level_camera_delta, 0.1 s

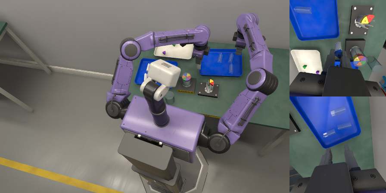R 323 1105 798, 0 100 0, 40 0 92, 34. L 106 1095 750, -1 100 0, -41 -1 -91, 18. Base. Camera 1257, -16 88 45, 98 17 0

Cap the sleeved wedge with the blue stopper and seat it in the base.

R500500500 L511485472500440499491 B500500500
